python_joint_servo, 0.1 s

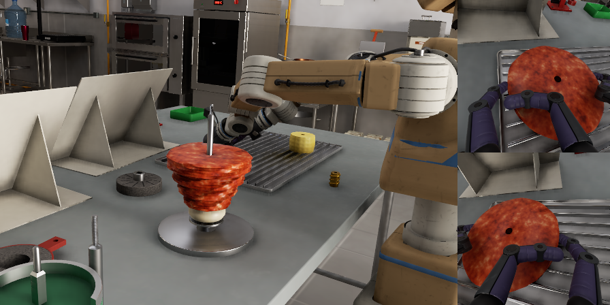R joints 89 6 -114 61 -23 -22 -135, 662 -48 887, 74 28 -61, 20 -96 -20, 3, tips 0 29 105, 0 49 147. L joints 89 8 -113 64 -25 -26 -133, 660 62 888, 76 -25 -60, -15 -97 20, 5, tips 0 -29 105, 0 -50 147. Torso joints 468. Base. Camera -154 1094 1267, 54 -79 -27, -81 -58 6
right.servo_j([1.545, 0.101, -1.984, 1.060, -0.409, -0.388, -2.352])
right.gripper.move(0.003)
right.move_thumb(0.000, 0.029, 0.105)
right.move_index(0.000, 0.049, 0.147)
left.servo_j([1.548, 0.133, -1.970, 1.116, -0.436, -0.455, -2.313])
left.gripper.move(0.005)
left.move_thumb(0.000, -0.029, 0.105)
left.move_index(0.000, -0.050, 0.147)
torso.move(0.468)
base.move(0.000, 0.000, 0.000)

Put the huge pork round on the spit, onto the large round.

right.servo_j([1.544, 0.100, -1.983, 1.059, -0.403, -0.382, -2.354])
right.gripper.move(0.000)
right.move_index(0.000, 0.042, 0.146)
left.servo_j([1.547, 0.130, -1.968, 1.116, -0.432, -0.451, -2.314])
left.gripper.move(0.000)
left.move_thumb(0.000, -0.029, 0.104)
left.move_index(0.000, -0.028, 0.147)
